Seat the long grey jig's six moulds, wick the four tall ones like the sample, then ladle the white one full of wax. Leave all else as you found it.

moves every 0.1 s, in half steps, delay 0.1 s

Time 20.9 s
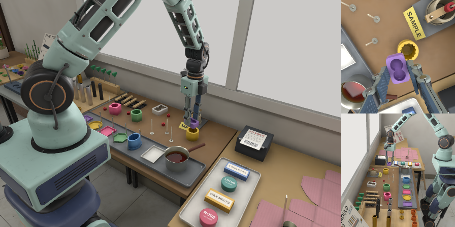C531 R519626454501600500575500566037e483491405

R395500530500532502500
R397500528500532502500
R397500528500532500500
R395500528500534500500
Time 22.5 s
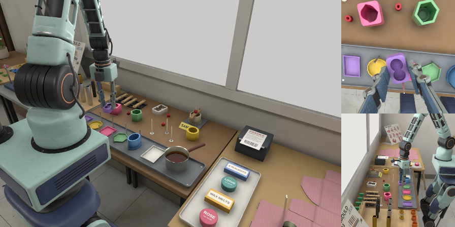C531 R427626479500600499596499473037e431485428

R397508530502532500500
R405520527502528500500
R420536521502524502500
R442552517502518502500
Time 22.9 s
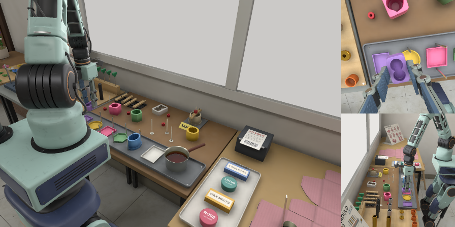C531 R407629484501600499589499455037e421489432

R463560510500512502500
R483550506500506502500
R494534501
R500514500
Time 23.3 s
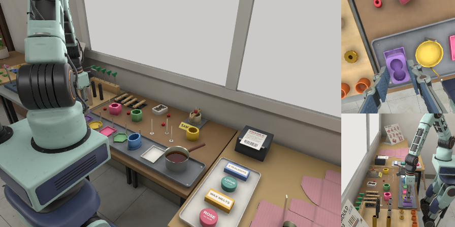C531 R398641486500600499584499446037e413497440

hold
hold
hold
R498510502
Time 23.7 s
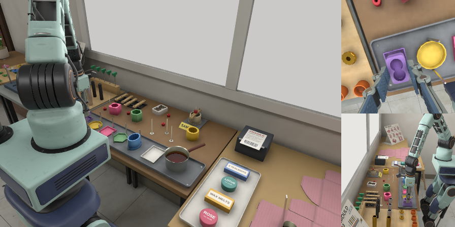C531 R398642486500600499584500446037e413498440

R498520502
R498524502
R500522500
R500516498
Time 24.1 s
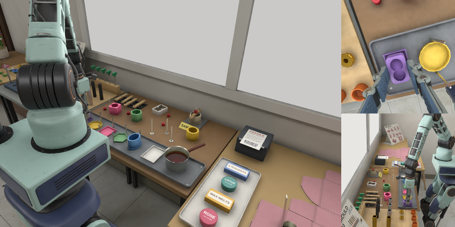C531 R398646486500600499584500446037e413501442

R500510500
R500506500
hold
hold
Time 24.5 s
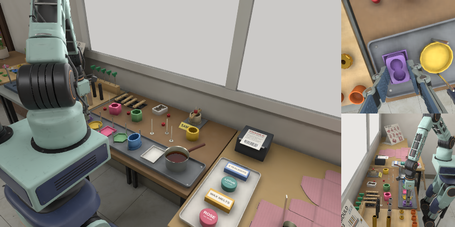C531 R398648486500600499584500446037e412502444

R500500500
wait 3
R500500500500500500511
hold
hold
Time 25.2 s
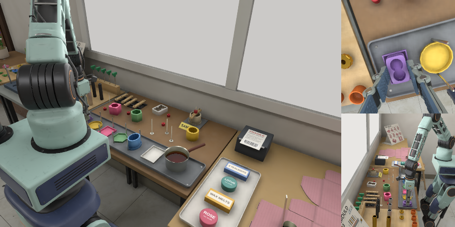C531 R398648486500600499584500446038e412502444

hold
R500496500
R500486500
R502470502
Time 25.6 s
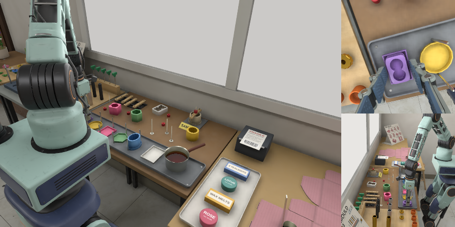C531 R398648486500600499584500446049e412502443

R509452507
R524444515500496500525
R544452529500490500500
R559470539500484500500
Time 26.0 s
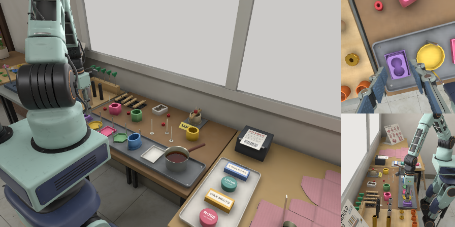C531 R400639488500600500585500447049e415497439

R572486550500482500500
R577498553500482498500
R579504553500480498500
R572506548500482500500
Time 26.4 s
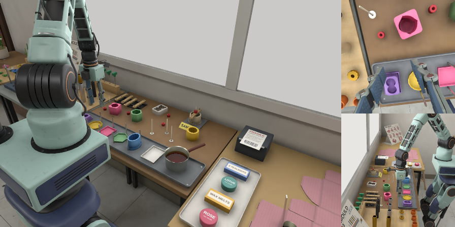C531 R415634498500600500591500458060e425498442

R566506545500484500500
R550506534500488500500
R531504523500492500500
R518502512
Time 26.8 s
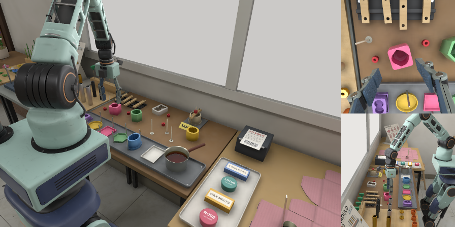C531 R429636508500600499595500469074e434503446

R509500505502498500500
hold
hold
hold
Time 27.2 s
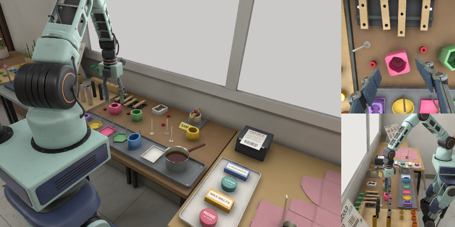C531 R431636509500600500596500471074e436504447

R500514500500502500494
R500530500500504500500
R498544502
R498546502
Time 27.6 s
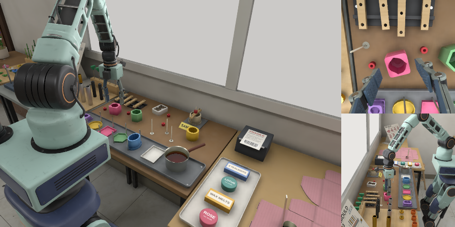C531 R431639509500600500595500470068e436506448

R500536500
R500520498
R500508500
hold
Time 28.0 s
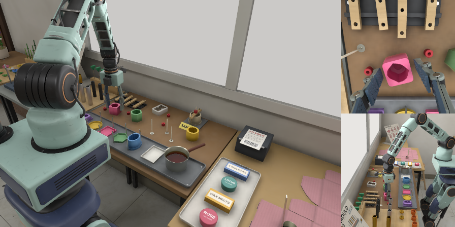C531 R431647510500600500595500470068e435511452

hold
R500500500500500500476
hold
hold
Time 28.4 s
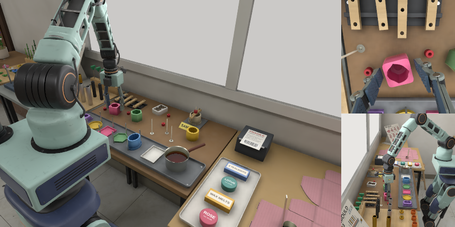C531 R431647510500600500595500470067e435511452

hold
hold
hold
hold
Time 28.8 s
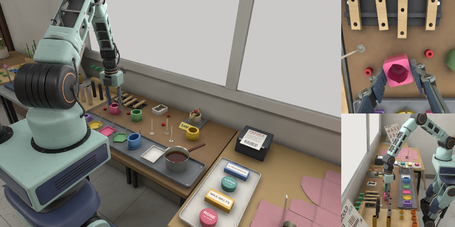C531 R431647510500600500595500470047e435511452

R500500498500500500494
hold
hold
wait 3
R500486500
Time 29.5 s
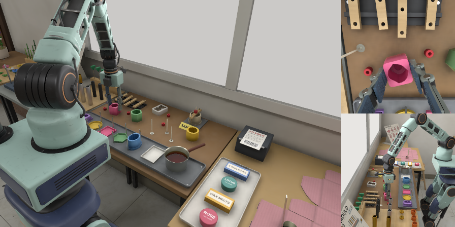C531 R431647510500600500595500470046e435511452

R500468500
R500442498
R499424488500502500500
R500424466500506500500
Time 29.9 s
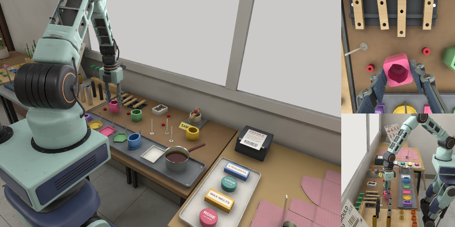C531 R431640509500600500595500470046e435506449

R501436441498510500500
R500452417498514500500
R501468403498518500500
R500476397498518500500
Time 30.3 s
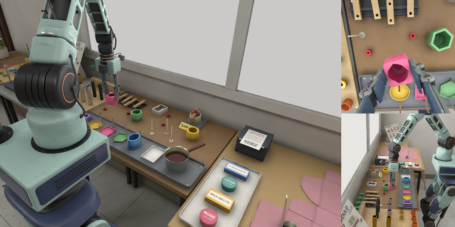C531 R431626498500600500593500463046e435492436

R500478399498518500500
R501484403498516500500
R502496409498514500500
R500524430498512500500
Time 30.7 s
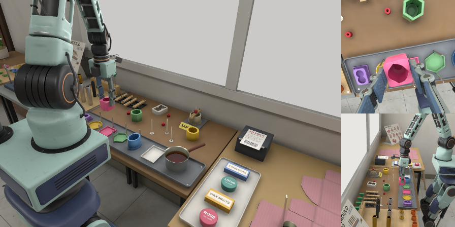C531 R431621476500600501587500451046e433481422

R501552454498508500500
R502570480498504498500
R501572494
R500552500
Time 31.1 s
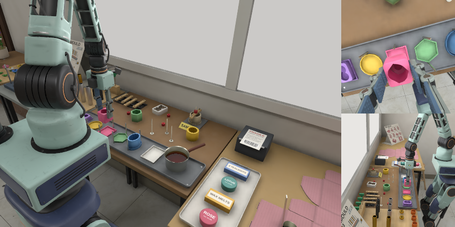C531 R432631464500600500584500446046e433483424

R500532500
R500514500
hold
hold
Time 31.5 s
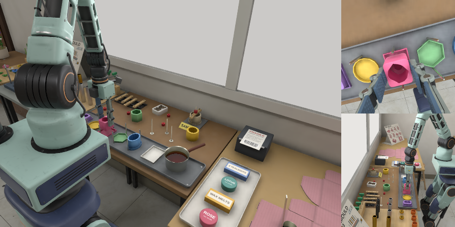C531 R432639464500600500584499446046e432488431

R500510500
R500520500
R500524500
R500522500
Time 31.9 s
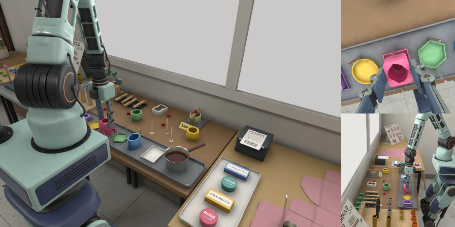C531 R432642464500600500584499446046e432489433

R500518500
R500510500
R500504500
hold
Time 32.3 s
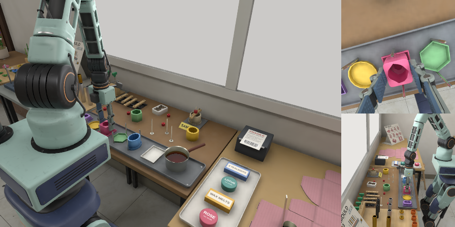C531 R432645464500600500584499446046e432492436

hold
R500502500500500500513
hold
hold
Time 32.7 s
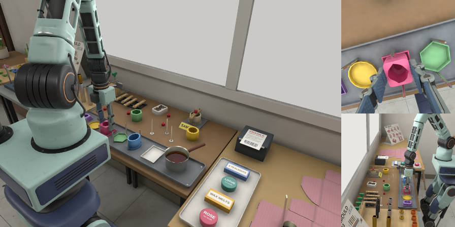C531 R432645464500600500584500446048e432492436

hold
R500492500
R500480500
R502464502
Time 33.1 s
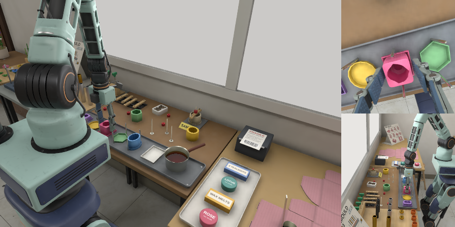C531 R432645465500600500584500446059e432492436

R507448505
R522448520500502500521
R543462539500504500500
R563484555498506500500
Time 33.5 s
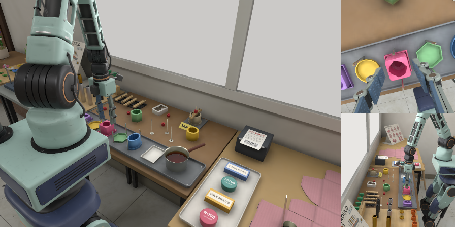C531 R435634468500600500583500445061e435486428

R572500562498506500500
R576508568500506500500
R576512566502504500500
R576514566502504500500
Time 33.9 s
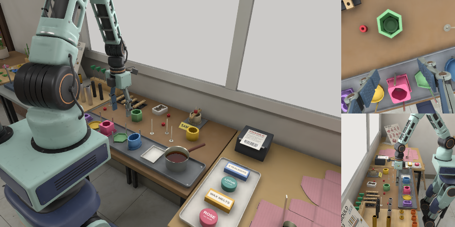C531 R449634480500600499581499442080e442490433

R576514568502506498500
R576514568502506498500
R576514568502506500500
R576514568502506500500
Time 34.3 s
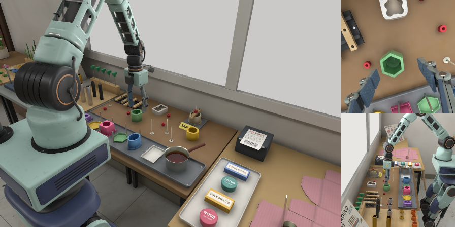C531 R465637494500600499579499439080e451499440

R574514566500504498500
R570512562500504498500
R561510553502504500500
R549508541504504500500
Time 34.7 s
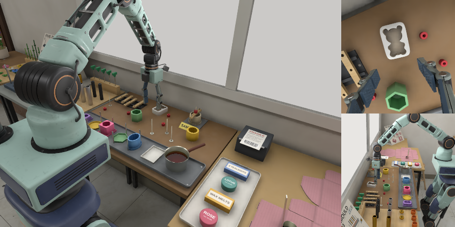C531 R481640509500600498576499436080e459512447

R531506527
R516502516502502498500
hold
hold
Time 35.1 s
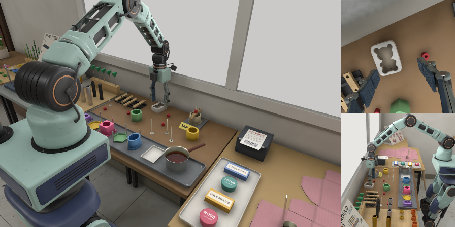C531 R489641515500600499575500434080e462519450

hold
R500492502502500498500
R499486508505498495500
R495488525509496493500
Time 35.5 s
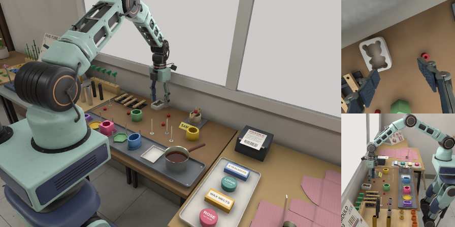C531 R489641516501600500575499434080e462518449

R490494539511496491500
R489506548513496488500
R489512544513496488500
R492512531509498493500
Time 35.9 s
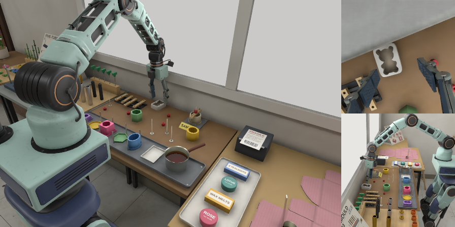C531 R487640523507599508577500436080e458517451

R496506521505498495500
R499504510
hold
hold
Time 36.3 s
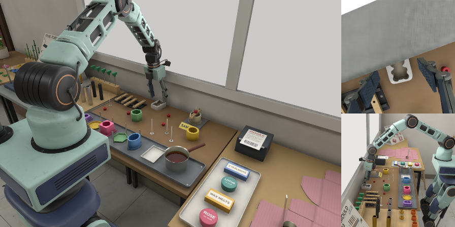C531 R486641528511599513578499437080e455519452

hold
R500510500500500500494
R500524500
R500536500
R500536500
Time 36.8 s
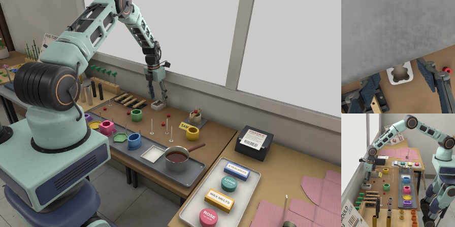C531 R486644528511599513578499437074e455521453

R500528498
R500516500
R500508500
hold
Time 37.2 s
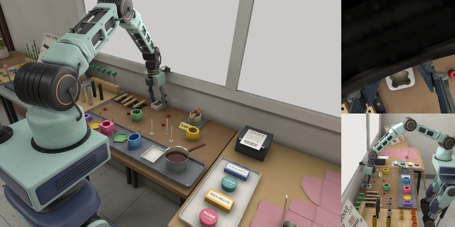C531 R486650528511599513578499437074e456525455

R500500500
R500500500500500500475
hold
hold
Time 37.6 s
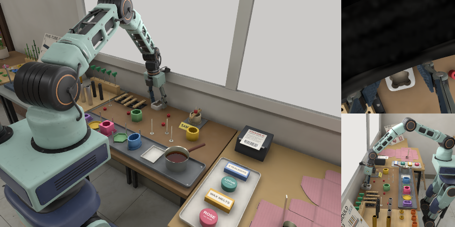C531 R486650528511599513578499437072e456525455

hold
hold
hold
hold
R500500500500500500494
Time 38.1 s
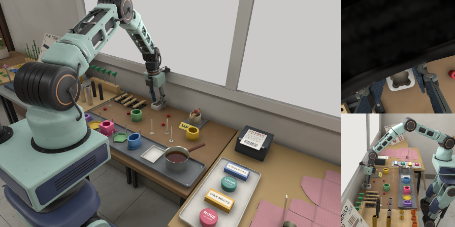C531 R486650528511599513578500437053e456525455

hold
hold
hold
hold
R500484500
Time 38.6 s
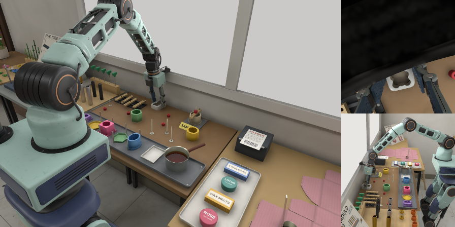C531 R486650528511599513578500437053e456525455

R500466498
R499440492
R500424484
R500424464
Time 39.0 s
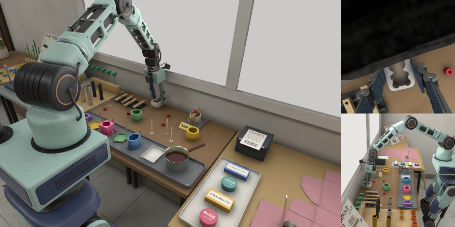C531 R486643527511598513578500437053e455519453

R499436442
R501456421500498500500
R501472405500496500500
R500486395
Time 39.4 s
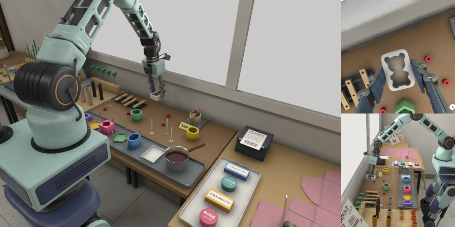C531 R486630516511598514578500438053e454504443

R500492393498498500500
R501496389496496500500
R501496389
R499498391498498502500
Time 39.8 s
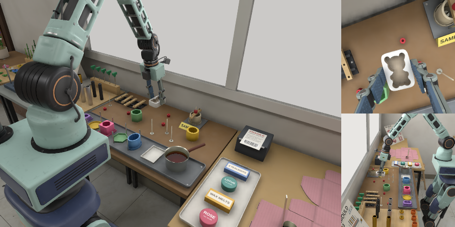C531 R486627492511598514580500440053e454491430

R500496393498496502500
R499496391498496500500
R499496391498496500500
R500496393
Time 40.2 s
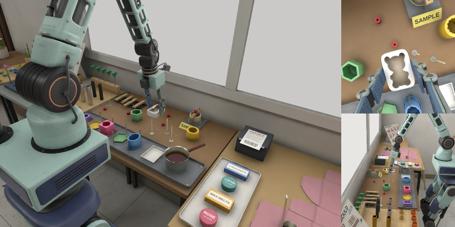C531 R486626469510598515581500442053e456483417

R499498391498498500500
R500502395498496500500
R501510401
R500524413498498502500
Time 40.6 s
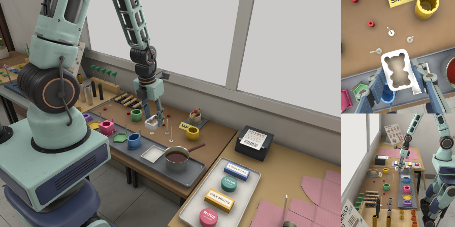C531 R486626445510598515583499444053e457477404

R500540430498498500500
R502556451498498500500
R502564470
R502552486
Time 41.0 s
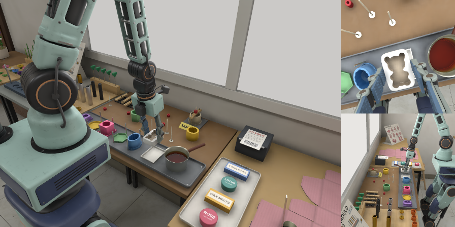C531 R487634430510599514584500445053e465480402

R499532494
R498514498
hold
hold
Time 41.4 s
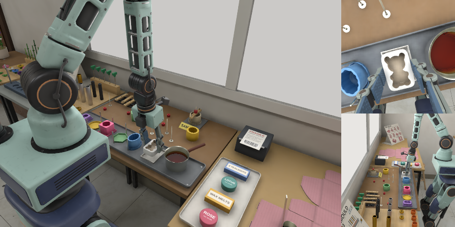C531 R487642428509599514584500446053e472486408

hold
hold
R500510500
R500520498
R500524498
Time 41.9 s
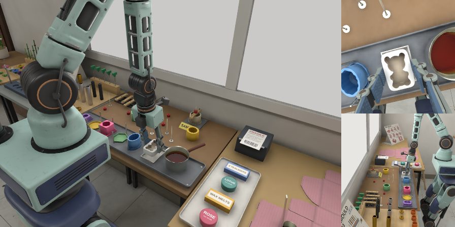C531 R487643428509599514584500446053e473486409

R502522500
R500518500
R500512500
hold
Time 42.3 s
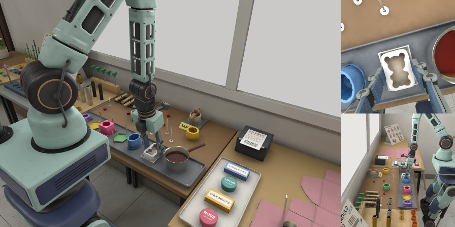C531 R487648428509599514584500446053e477491413

hold
R500500500500500500512
hold
hold
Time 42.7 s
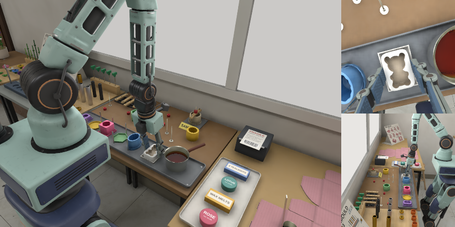C531 R487648427509599514584500445054e477491413

hold
R500498500
R500486500
R500472500
